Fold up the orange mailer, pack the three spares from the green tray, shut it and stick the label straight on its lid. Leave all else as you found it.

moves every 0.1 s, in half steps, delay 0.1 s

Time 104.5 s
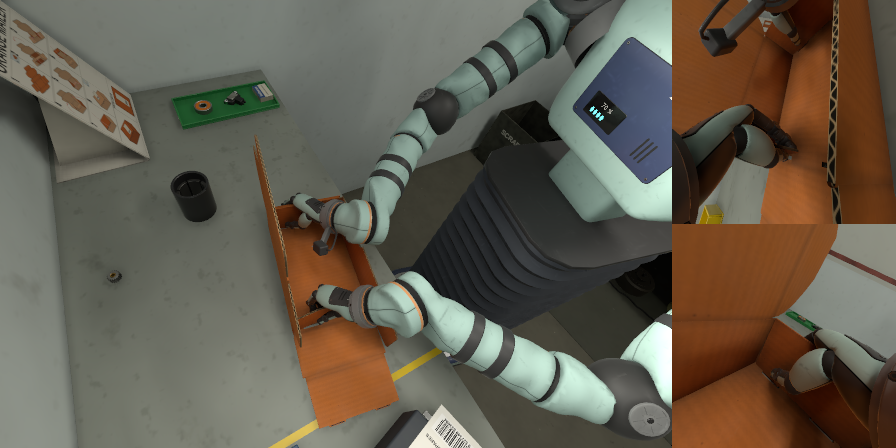C556 R492649344454589502445470578003t516536602i515554604m504549605e563602386 L511651295482598487588510454000t501462601i517462602m508455605e604606258

Rt500499500i499501500m500502500
Rt500499500
Rt500499499
Rt500499499i500500499
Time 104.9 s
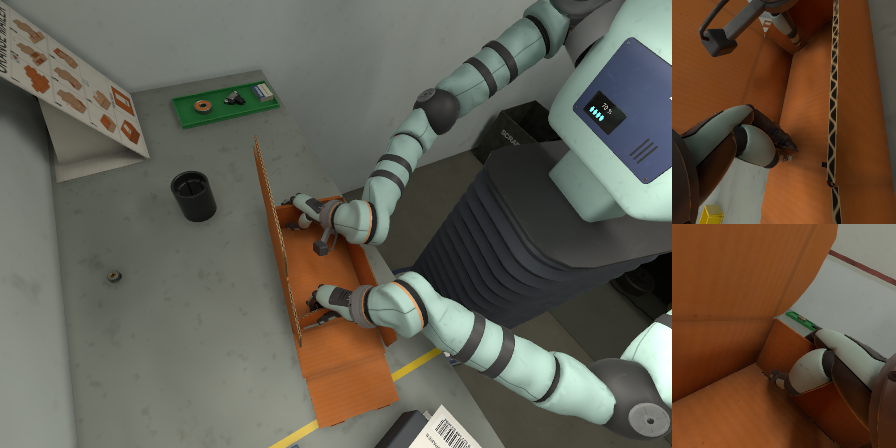C556 R492649344454589502445470578008t516534602i514557604m504552605e563602386 L511651295482598487588510454000t501462601i517462602m508455605e604606258

hold
hold
Ri499500500
Rt498495502i503501501m500499499
Rt498501501i503497501m500497499
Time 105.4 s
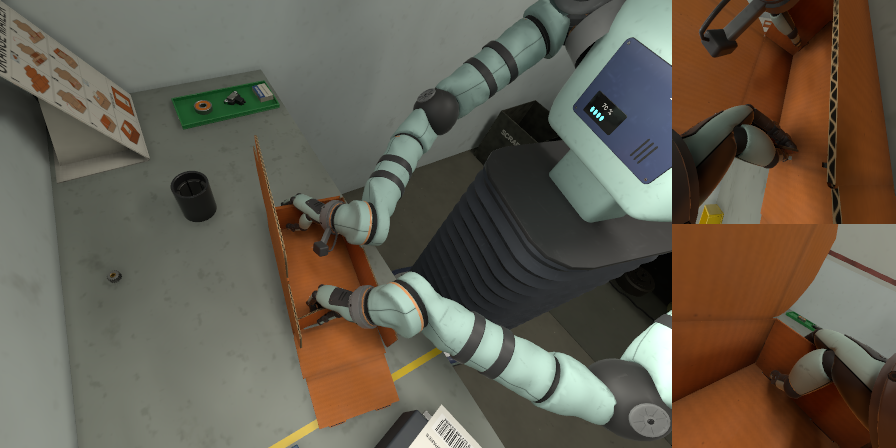C556 R492649344454589502445470578009t516533601i514557604m504552605e563602386 L511651295482598487588510454000t501462601i517462602m508455605e604606258

Rt499509498i502492499m500495498
hold
Rt499489503i501499501m499506501
Rt498486503
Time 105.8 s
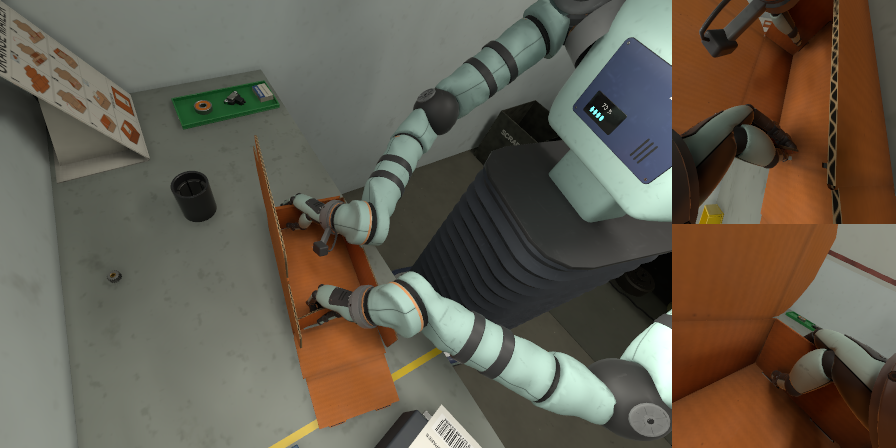C556 R492649344454589502445470578006t514534602i517555604m504550604e563602386 L511651295482598487588510454000t501462601i517462602m508455605e604606258

Rt498485503i501499501m500507501
Rt499495501m500502501
Rt500501500i500497500m500499500
hold
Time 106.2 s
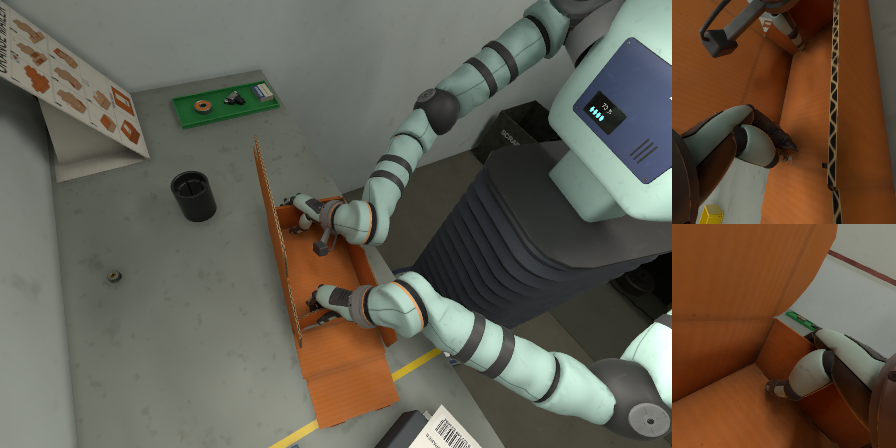C556 R492649344454589502445470578022t512522605i518557606m503556605e563602386 L511651295482598487588510454000t501462601i517462602m508455605e604606258

hold
Rt500506500m500495500
hold
Rt500506500i500498499m500495500
Rt500506500m500495500
Rt500506500m500495500
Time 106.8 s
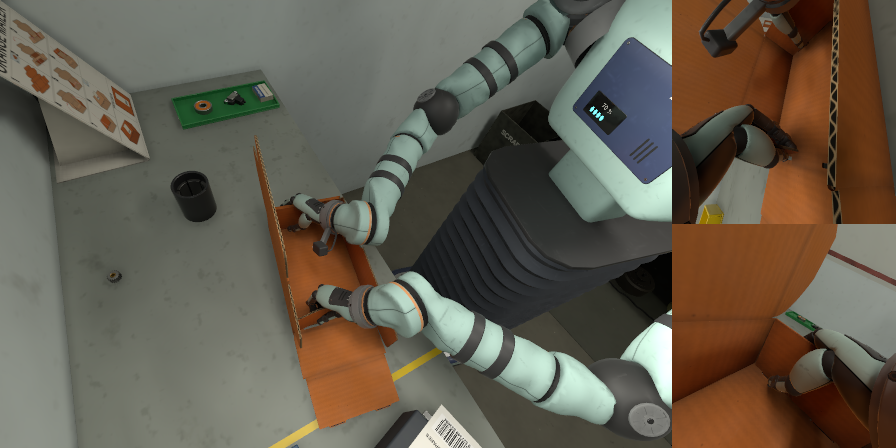C556 R492649344454589502445470578014t512527605i518557606m503552605e563602386 L511651295482598487588510454000t501462601i517462602m508455605e604606258

Rt500506500i500499500m500499500
Rt501508497i500495499m500496498
Rt503523488i499484495m501491495
Rt506535476i499475489m501486492
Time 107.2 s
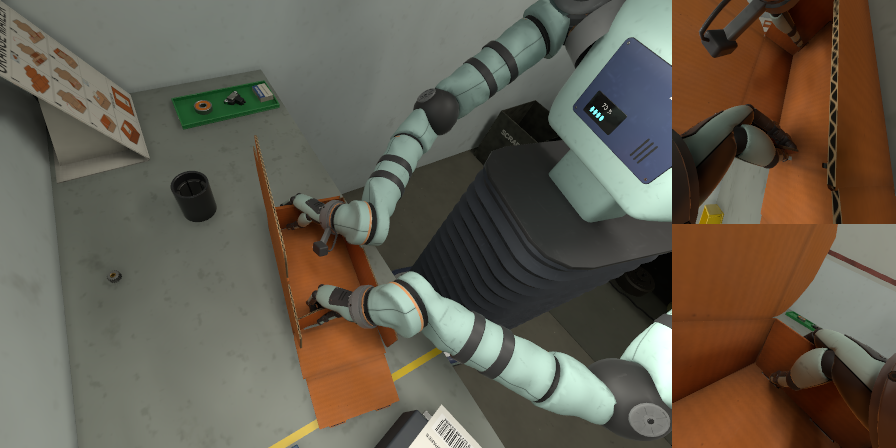C556 R492649344454589502445470578007t513533605i518556605m503549606e563602386 L511651295482598487588510454000t501462601i517462602m508455605e604606258

Rt506538473i499473487m501485491
Rm501485492
R501536498
Rt505536474
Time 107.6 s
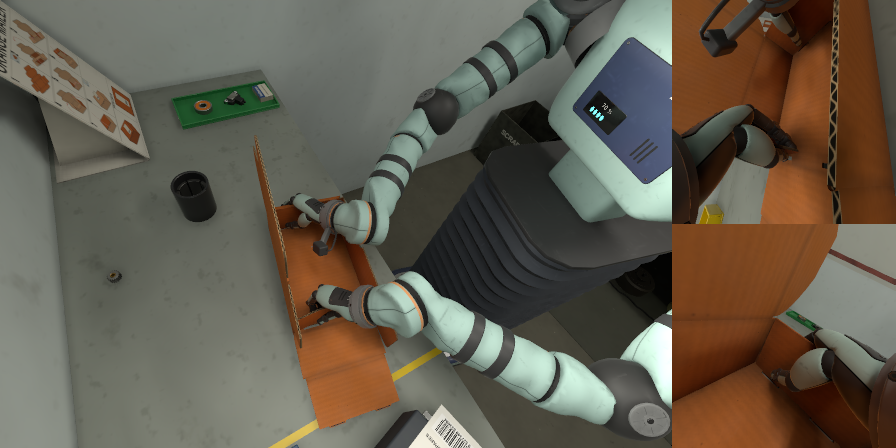C556 R492649344454589502445470578002t514536603i516553604m505548605e563602386 L511650295482598487588510454000t501462601i517462602m508455605e604606258

hold
R499536497498502508500
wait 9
Rt502520490i500487496m499492497
Rt500501500i500499500m500499500
Rt500499500i500501500m500501500
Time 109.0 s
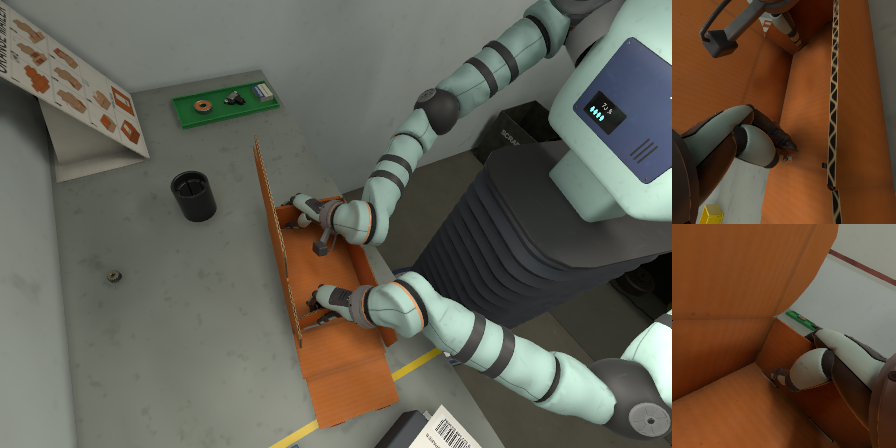C556 R492649344455589502445470578003t515535604i517553604m505549605e563602386 L511650295482598487588510454000t501462601i517462602m508455605e604606258

Rt500499500i500501500m501502500
Rt500499499i500501499m501502499
Rt500498499i500502499m501502499
Rt500492500i500505500m499504499
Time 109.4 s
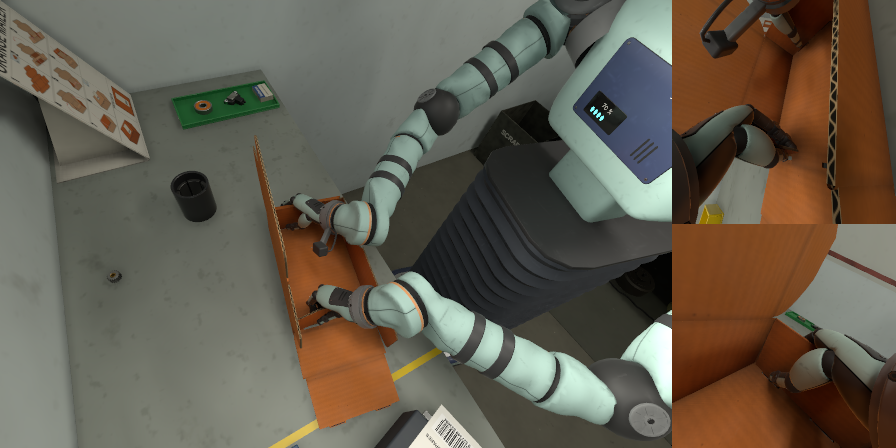C556 R492649344454589502445470578009t514532604i517556605m506551606e563602386 L511650295482598487588510454000t501462601i517462602m508455605e604606258

Rt499490500i501506501
Rt499493501i501506501m499502500
Ri501505501
Rm499500501
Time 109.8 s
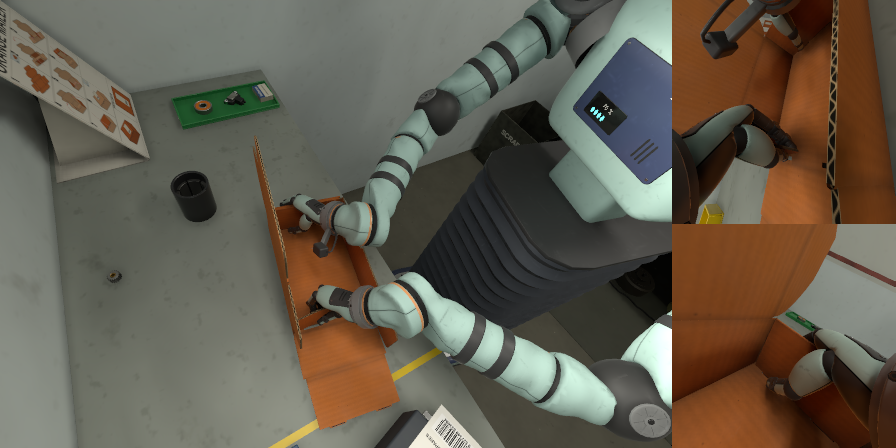C556 R492649344454589502445469578023t514524604i517563605m505555605e563602385 L511650295482598487588510454000t501462601i517462602m508455605e604606258

Rt499500500m499500500
Ri500499500m499500500
hold
Ri500498500
Ri500498500
Ri500498500
Ri500498500
hold
Ri500498500
Lt515465477
hold
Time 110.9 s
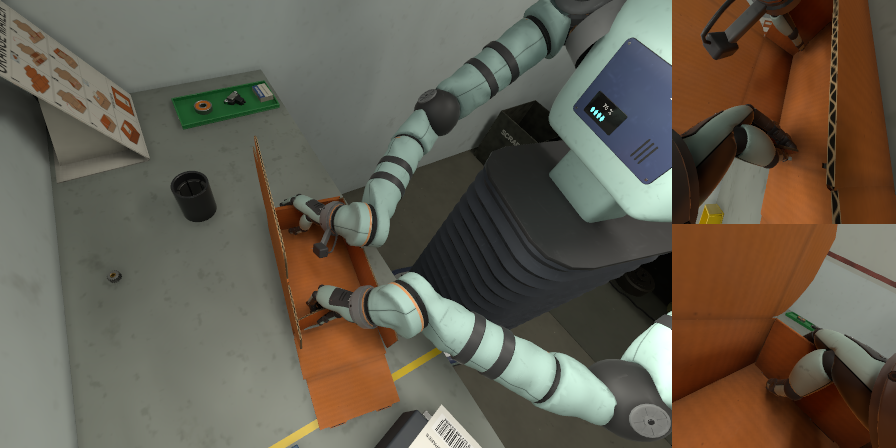C556 R492649344454589503446469578023t513523604i518562606m504555605e563602385 L511650295482598487588510454000t501462601i517462602m508455605e604606258

hold
R499530502
R499524502
R499518502
R498512504
R498508504
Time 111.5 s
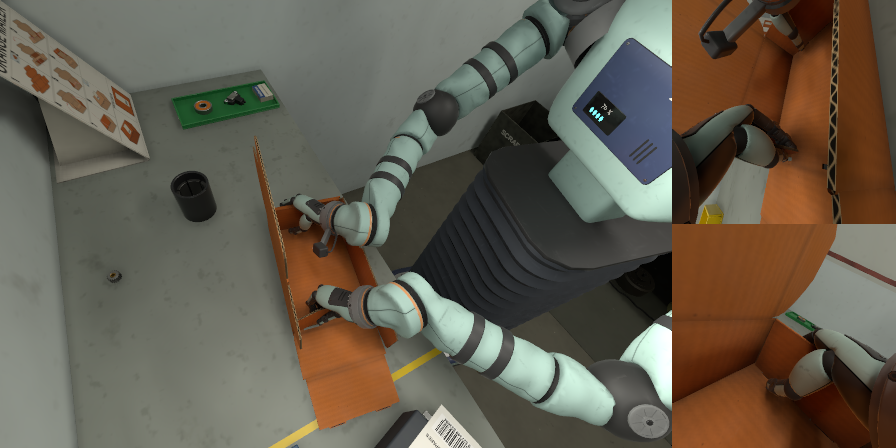C556 R492649344454589502446470578023t513523604i518562606m504555605e563602386 L511651295483598487588509454000t501462601i517462602m508455604e604606258

R500502504
R500496504
R500494504
R503494504i501500499
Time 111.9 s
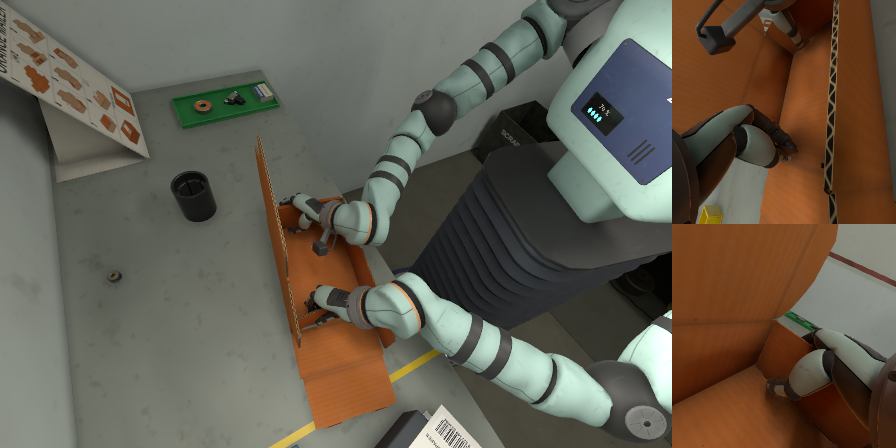C556 R491648344453588502446469579023t513523604i518562606m504555605e563603387 L510651295483598487588509454000t501462601i517462602m508455605e604606258

hold
hold
hold
hold
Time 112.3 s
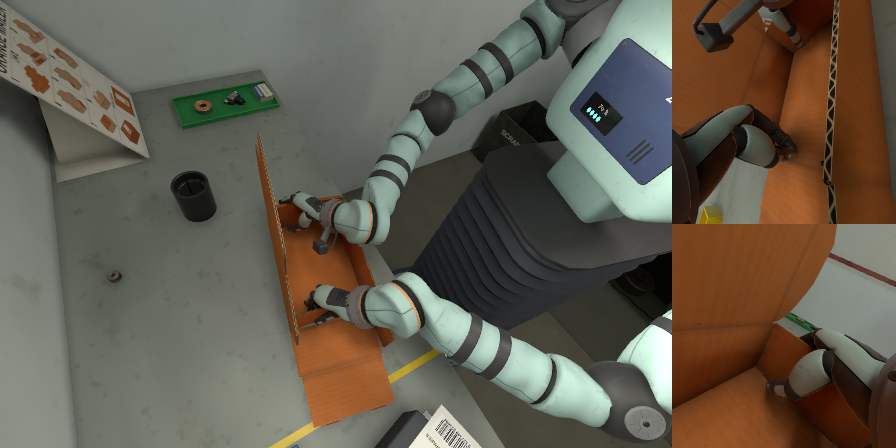C556 R491648344452588502447469579023t513523604i519562605m504555605e563603388 L510651295482598487588510453000t500461601i517463602m508455605e604606257

R500498504t500502500i499501501m500497500
R497500507500498500500t500504500m500495500
R497500507m500495500
R496500509t500499500m500497500
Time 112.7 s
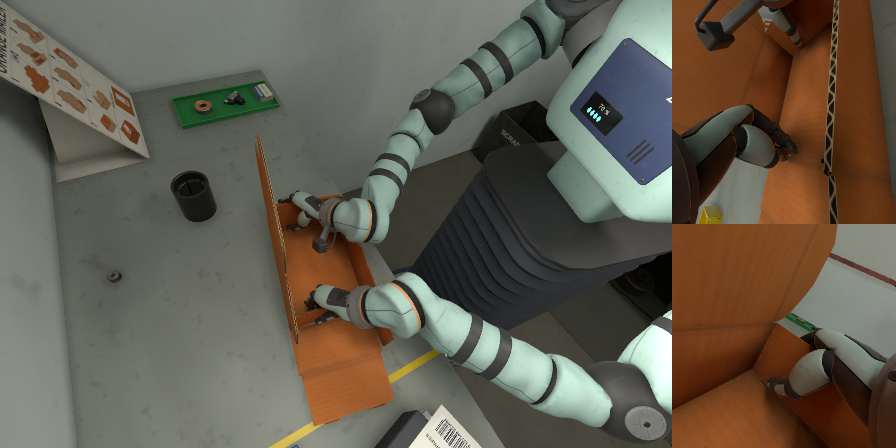C556 R491648345452588501446469578021t513524605i518563605m504552605e563603389 L511651295482598487588510453000t500461601i517463602m508455605e604606257

R497504507t501515495i500489498m500496498
R500506504t504530486i499479494m500491495
R501506503t505535480i499476491m500488493
R501506503t504528482i500480491m501486492
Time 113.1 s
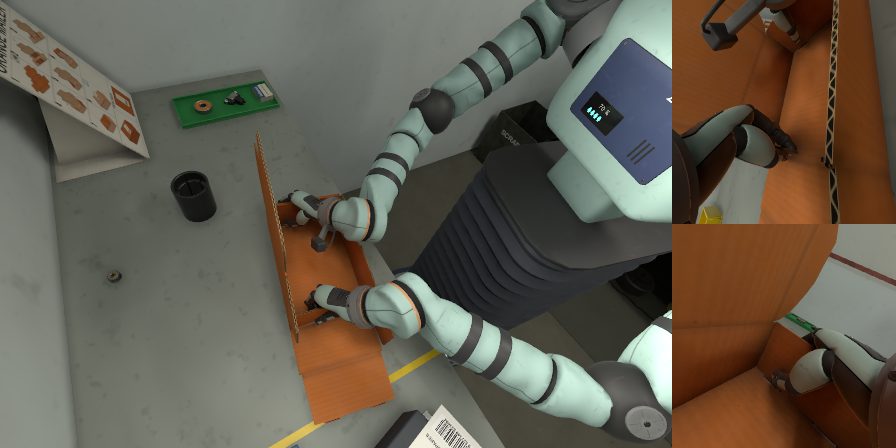C556 R490648345452588501446469578004t514535601i517554604m503549604e563603389 L511651295482598487588510453000t500461601i517463601m508455605e604606257

R501506503t503526484m501487493
R501506503t503527483i499478490m500485492
Ri497479491m499485493
Rt501528482m500486493
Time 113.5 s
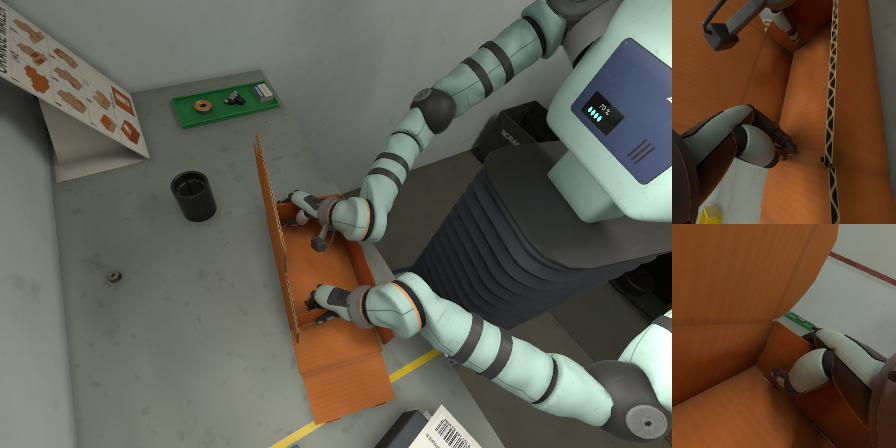C556 R490648346452588502446469578002t517535601i522554604m506547603e563603389 L511651295482598487588510453000t500461601i517463602m508455605e604606257

hold
hold
L500498500500500500500
hold
hold
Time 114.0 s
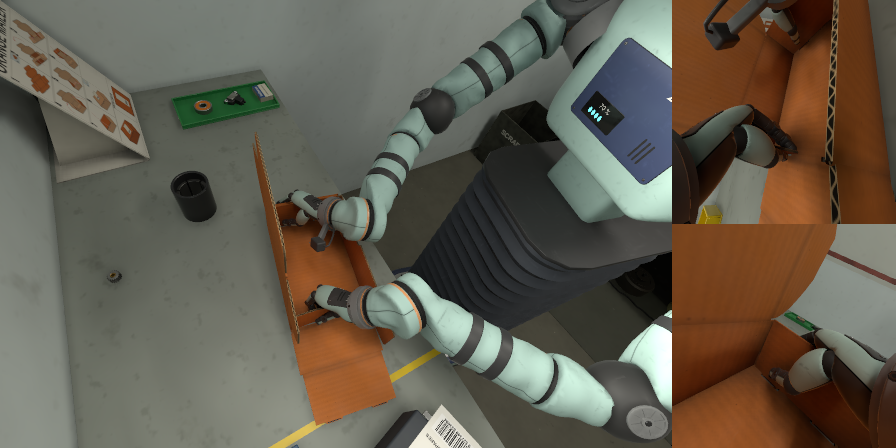C556 R490649346453588502446470579002t518535602i523553604m507547604e563603389 L511651295482598488588510454000t500461601i517463601m508455605e604606257

hold
L500498500500500500500
hold
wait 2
Lt512474487i499512493m496511494
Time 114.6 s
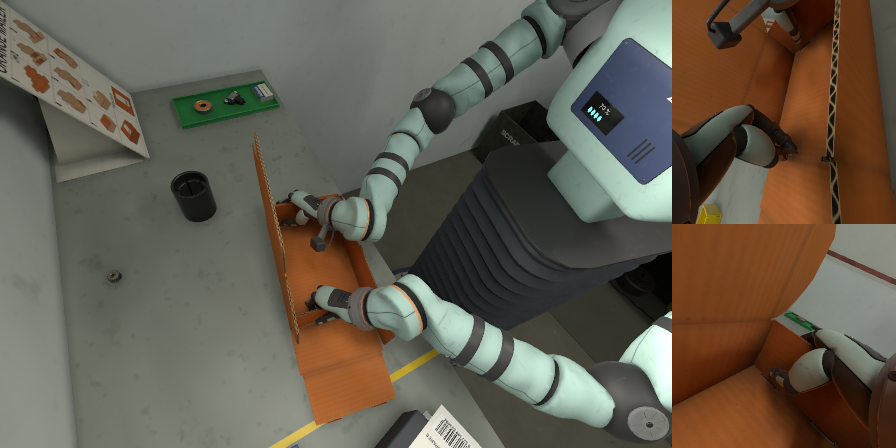C556 R490649346453588502446470579002t518535602i523553604m507547604e563603389 L511651295482598489588511454000t500461601i517463601m508455605e604606257

Lt503492497i500504498m499503498
Lt501500500i500499500m501500500
Rt498529482i493479490m498487493 L500498500t502501500i500497500
Lt502501500i500497500m502498500
